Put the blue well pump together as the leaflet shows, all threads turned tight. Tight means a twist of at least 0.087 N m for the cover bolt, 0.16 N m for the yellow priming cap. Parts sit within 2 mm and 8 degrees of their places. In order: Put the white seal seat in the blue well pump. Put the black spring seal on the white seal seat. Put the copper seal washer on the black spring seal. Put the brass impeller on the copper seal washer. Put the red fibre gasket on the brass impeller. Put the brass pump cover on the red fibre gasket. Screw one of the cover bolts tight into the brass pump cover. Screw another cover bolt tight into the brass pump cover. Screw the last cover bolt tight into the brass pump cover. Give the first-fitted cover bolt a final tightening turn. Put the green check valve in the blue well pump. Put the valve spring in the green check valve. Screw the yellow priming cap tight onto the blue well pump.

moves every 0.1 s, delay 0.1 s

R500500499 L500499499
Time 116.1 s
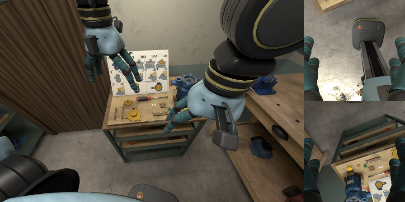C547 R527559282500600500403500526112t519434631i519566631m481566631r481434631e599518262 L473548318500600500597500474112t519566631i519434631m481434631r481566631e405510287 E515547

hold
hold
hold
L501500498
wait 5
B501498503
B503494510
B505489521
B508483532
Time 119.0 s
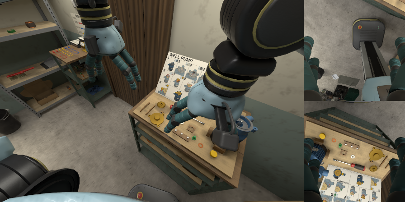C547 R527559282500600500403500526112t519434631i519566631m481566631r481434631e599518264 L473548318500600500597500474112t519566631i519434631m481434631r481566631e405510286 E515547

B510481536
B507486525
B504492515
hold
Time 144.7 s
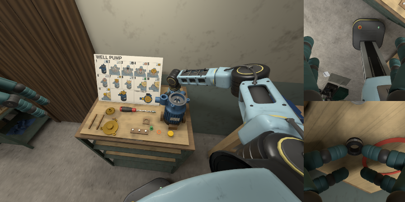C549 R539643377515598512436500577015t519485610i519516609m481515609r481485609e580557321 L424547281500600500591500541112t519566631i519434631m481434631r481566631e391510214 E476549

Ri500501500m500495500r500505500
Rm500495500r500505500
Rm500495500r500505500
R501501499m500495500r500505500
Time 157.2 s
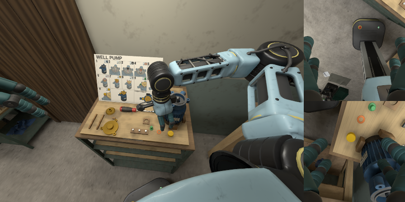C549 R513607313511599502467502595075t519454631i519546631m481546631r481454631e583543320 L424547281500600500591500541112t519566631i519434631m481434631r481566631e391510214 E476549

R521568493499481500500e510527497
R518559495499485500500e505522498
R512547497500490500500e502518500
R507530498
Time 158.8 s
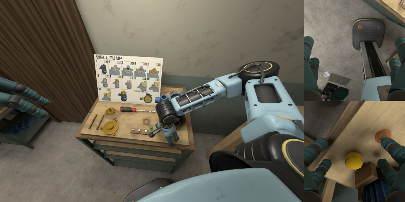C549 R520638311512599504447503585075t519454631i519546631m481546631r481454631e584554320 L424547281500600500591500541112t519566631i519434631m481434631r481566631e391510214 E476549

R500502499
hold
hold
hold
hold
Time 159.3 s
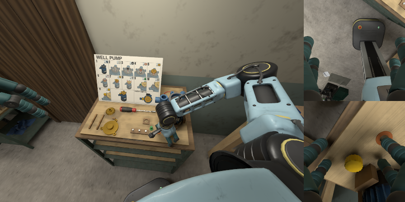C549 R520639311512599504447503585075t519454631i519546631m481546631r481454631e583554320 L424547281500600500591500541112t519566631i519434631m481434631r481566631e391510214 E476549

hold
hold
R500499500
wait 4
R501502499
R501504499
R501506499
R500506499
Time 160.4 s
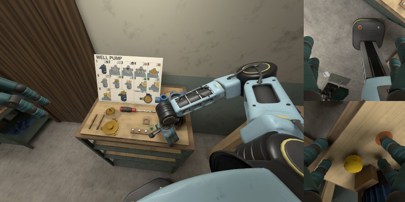C549 R520640311512599503447503585075t519454631i519546631m481546631r481454631e583555320 L424547281500600500591500541112t519566631i519434631m481434631r481566631e391510214 E476549

hold
R500499499
hold
Ri500500501
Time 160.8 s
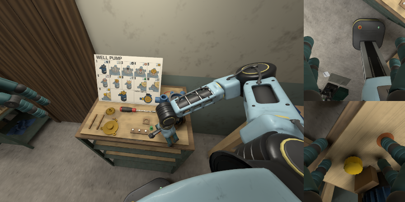C549 R520640311511599504447503585075t519454631i519546631m481546631r481454631e583555320 L424547281500600500591500541112t519566631i519434631m481434631r481566631e391510215 E476549

hold
R501499499
hold
R500500499
R497500496
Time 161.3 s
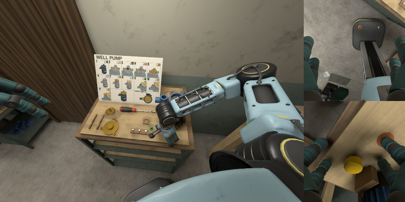C549 R520640311512599504447503585075t519454631i519546631m481546631r481454631e583555320 L424547281500600500591500541112t519566631i519434631m481434631r481566631e391510214 E476549

R495500494
R493500492
R493500491
R493501491
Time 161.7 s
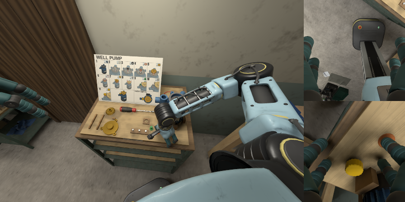C549 R518640310512599504447503585075t519454631i519546631m481546631r481454631e581555321 L424547281500600500591500541112t519566631i519434631m481434631r481566631e391510214 E476549

R494501492i500500499
hold
hold
Ri500499500
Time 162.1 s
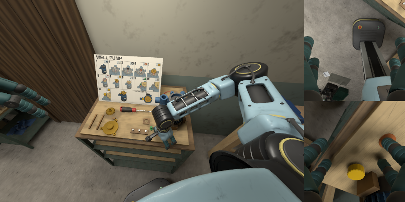C549 R517640308512599504447503585076t519454631i519546630m481546631r481454631e579556322 L424547281500600500591500541112t519566631i519434631m481434631r481566631e391510214 E476549

hold
hold
R500493499i500499501
R500486499
R500482499
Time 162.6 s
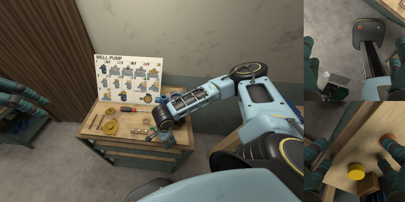C549 R517638308512599504447503585075t519454631i519546631m481546631r481454631e579555322 L424547281500600500591500541112t519566631i519434631m481434631r481566631e391510214 E476549

R501482499
R501487499
hold
hold
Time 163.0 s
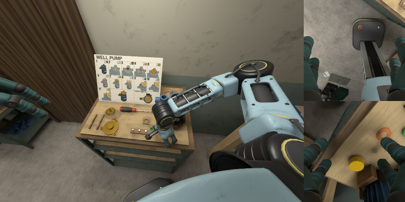C549 R517634308512599504447503585075t519454631i519545631m481546631r481454631e581554321 L424547281500600500591500541112t519566631i519434631m481434631r481566631e391510214 E476549

hold
hold
R500494499t500504496i500496495m500495494r500505494
R500490500t500513486i500487484m500484483r500515483
R498491503500501500500t500516483i500484483m500484483r500516483
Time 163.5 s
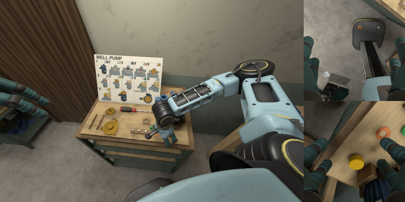C549 R517632308512599504447503585063t519461626i519540626m481539625r481461625e581553321 L424547281500600500591500541112t519566631i519434631m481434631r481566631e391510214 E476549

R496496506500502500500t500512486i500487485m500488486r500513486
R495501508500507501500t500508491i500491490m500492491r500509491
R494504508499512503500t500508495i500492494m500492495r500508495
R495506508499517504500t500500499i500500499m500500499r500500499
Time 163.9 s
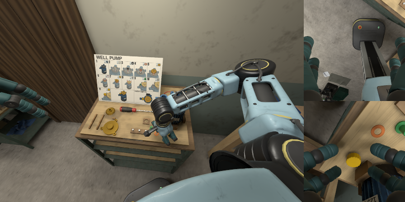C549 R515632310511599503452503588034t519475610i519525611m481525611r481475611e581553321 L424547281500600500591500541112t519566631i519434631m481434631r481566631e391510214 E476549

R496506507499521505500t500503498i500495497m500495497r500505497
R496506507500522505500t500503499i500499499m500499499r500501499e505502498
R496505507500523506500t500502499i500498499m500498499r500502499
R496505507500522506500t500503499i500495498m500495498r500505498
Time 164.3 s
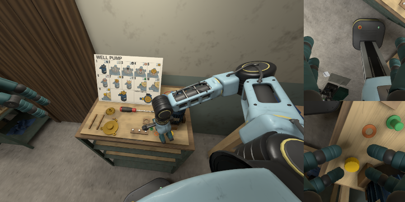C549 R514634312506600500473502596028t519478609i519523609m481523609r481478609e582554321 L424547281500600500591500541112t519566631i519434631m481434631r481566631e391510214 E476549

R496506507501521505500t500507496i500488494m500489494r500511494
R496506506501517504500t500502499i500497499m500497499r500503499
R496506504501513503500t500499502i500502502m500502502r500497502
R498504503t500497502i500505503m500505503r500495503
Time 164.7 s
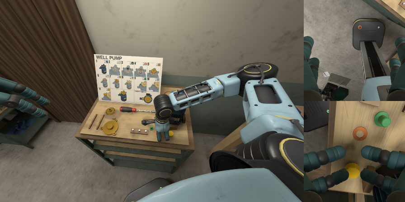C549 R512636315501600499493501600020t519481608i519517607m481517607r481483607e583555320 L424547281500600500591500541112t519566631i519434631m481434631r481566631e391510214 E476549

R499503501500504501500
R500501500
hold
hold
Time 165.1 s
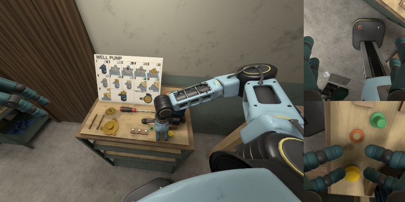C549 R512637315500600499496501600024t519480609i519520609m481520609r481480609e583556320 L424547281500600500591500541112t519566631i519434631m481434631r481566631e391510214 E476549

R500510501
R500520503
R500527503
R500526502
R501519500
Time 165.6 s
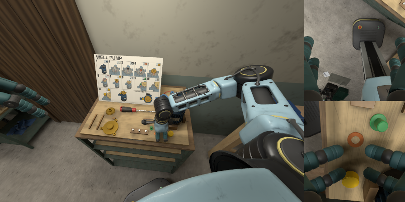C549 R512642316501600499496501600025t519480609i519520609m481520609r481480609e582559320 L424547281500600500591500541112t519566631i519434631m481434631r481566631e391510214 E476549

R501510500501500501500
hold
hold
hold
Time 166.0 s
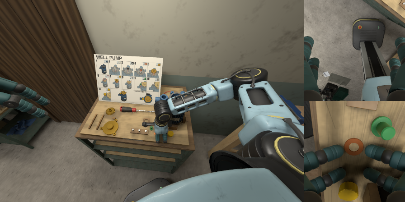C549 R512646316500600500496500600024t519480609i519520609m481520609r481480609e582560320 L424547281500600500591500541112t519566631i519434631m481434631r481566631e391510214 E476549

hold
R500501499
R500504499
R500505499i500501500
R500499499
hold
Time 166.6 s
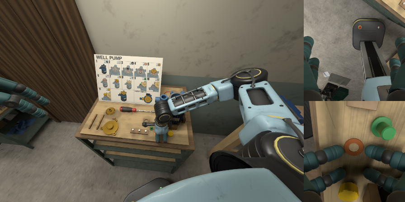C549 R512646317500600500496500600024t519480608i519520608m481521608r481480608e581560321 L424547281500600500591500541112t519566631i519434631m481434631r481566631e391510215 E476549

Ri500501501m500500501
Ri500500501
hold
hold
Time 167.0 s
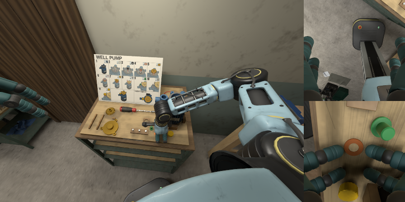C549 R512646316500600500496500600025t519480609i519521609m481521609r481480609e582560320 L424547281500600500591500541112t519566631i519434631m481434631r481566631e391510214 E476549

Rt500505500i500495500m500495500r500505500
hold
Rt500505500i500495500m500495500r500505500
Rt500505500i500495500m500495500r500505500
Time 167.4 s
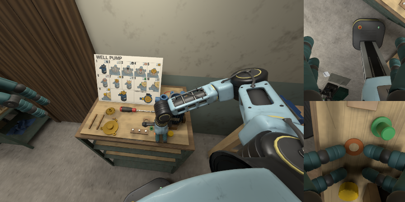C549 R512646316500600500496500600017t519484609i519517609m481517609r481483609e582560320 L424547281500600500591500541112t519566631i519434631m481434631r481566631e391510214 E476549

Rt500505500i500495500m500495500r500505500
Rt500501500i500499500m500495500r500505500
Rt500500499m500495500r500505500
R501501500i500499499m500495500r500505500
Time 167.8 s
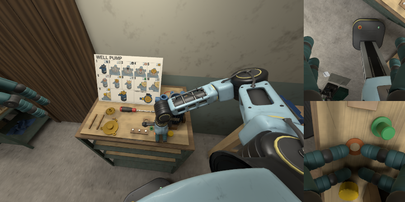C549 R512646316500600500496500600013t519486610i519515610m481511609r481489609e582560320 L424547281500600500591500541112t519566631i519434631m481434631r481566631e391510214 E476549

Rm500495500r500505500
R501501499m500495500r500505500
Rt500502499i500497498m500499498r500501499
Rt500503498i500495497m500498497r500502497
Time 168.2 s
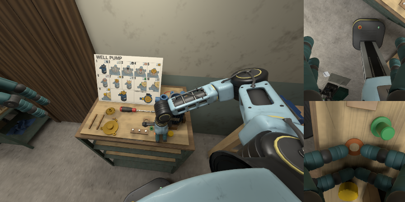C549 R512646316500600500496500600013t519485609i519515609m481507610r481493609e582560320 L424547281500600500591500541112t519566631i519434631m481434631r481566631e391510214 E476549

hold
Rt500504498m500497498
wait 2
R500487499
R498473498
R493455496500503500500
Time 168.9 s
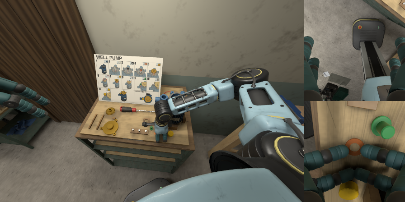C549 R511643316499600500496500600013t519486609i519515609m481506608r481493608e582559320 L424547281500600500591500541112t519566631i519434631m481434631r481566631e391510214 E476549

R489443494500506500500
R485435493500509500500e495476504
R485432492500512499500e493474504
R488431495500514499500e494472503
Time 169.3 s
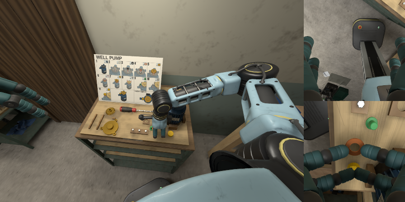C549 R508625315499600500504500600013t519486609i519515610m481506608r481493608e582552321 L424547281500600500591500541112t519566631i519434631m481434631r481566631e391510214 E476549

R494432499500515499500e499475500
R504437505499514500500e509476494
R515444511499514500500
R527452519499514500500
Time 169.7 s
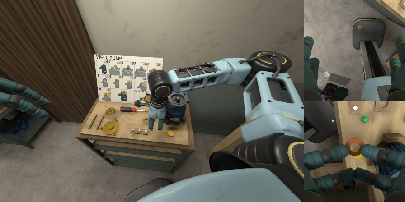C549 R507605316499600500519500598013t519486609i519515610m481506608r481493608e584545319 L424547281500600500591500541112t519566631i519434631m481434631r481566631e391510214 E476549

R537460526500515499500
R546469533500516499500
R551479538500516499500
R554489540500514499500
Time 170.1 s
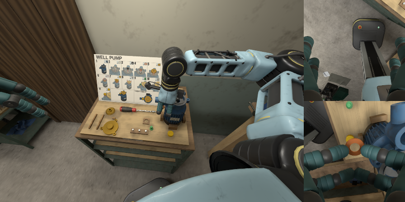C549 R520594325499600500535500594013t519486609i519515610m481506608r481493608e595544312 L424547281500600500591500541112t519566631i519434631m481434631r481566631e391510214 E476549

R552498539500512499500
R543504533500509499500
R532508524500506499500
R520507514
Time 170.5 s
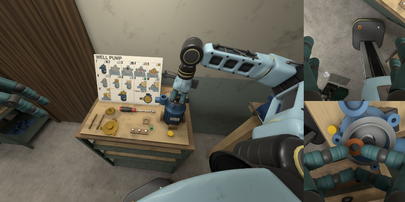C549 R533594336500600499545501589013t519486609i519515610m481506608r481493608e603547305 L424547281500600500591500541112t519566631i519434631m481434631r481566631e390510214 E476549

R510504507
R504501502501501500500
R501500500
hold
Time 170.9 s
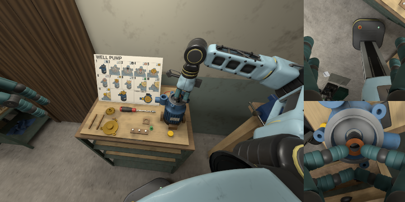C549 R536595338500600500546501589013t519486609i519515610m481506608r481493608e604548304 L424547281500600500591500541112t519566631i519434631m481434631r481566631e391510214 E476549

hold
R500501499
R499503498
R499505498
R499507498
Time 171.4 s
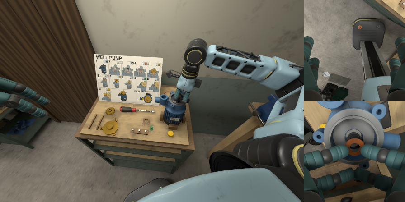C549 R536596338500600500547500588013t519486609i519515610m481506608r481493608e604548304 L424547281500600500591500541112t519566631i519434631m481434631r481566631e391510214 E476549

R500507498
R500508498
R500506499
hold
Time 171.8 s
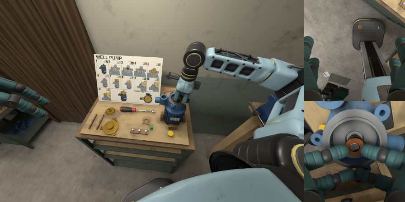C549 R536598338500600500547500588013t519486609i519515610m481506608r481493608e604548304 L424547281500600500591500541112t519566631i519434631m481434631r481566631e391510214 E476549

hold
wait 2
Rt500502499i500497498m500499499r500501499
Rt500501500i500501500m500501500r500501500
Rt500498500i500502500m500502500r500498500
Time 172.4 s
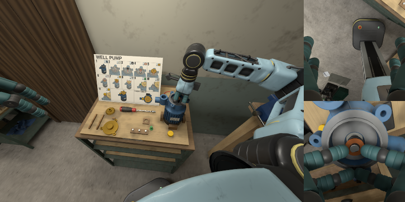C549 R536599338500600500547500588013t519486609i519515610m481507608r481493608e604549304 L424547281500600500591500541112t519566631i519434631m481434631r481566631e391510215 E476549

Rt500495500i500505500m500504500r500495500
Rt500492500i500507500m500512500r500488500
Rt500495500i500503500r500488501
Rt500498500m500509501
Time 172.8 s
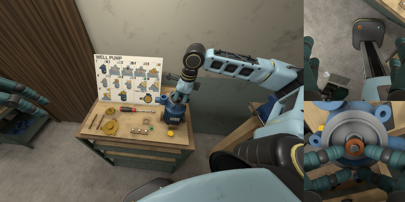C549 R536599338500600500547500588024t519480609i519521610m481514608r481486608e604548303 L424547281500600500591500541112t519566631i519434631m481434631r481566631e391510214 E476549

hold
hold
hold
R500494499
R500484498
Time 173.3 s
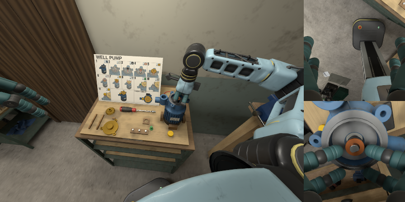C549 R536599338500600500547500588025t519479609i519520610m481520609r481480609e604548304 L424547281500600500591500541112t519566631i519434631m481434631r481566631e391510214 E476549

R500470499
R500457499
R500448499e493484505
R500444499
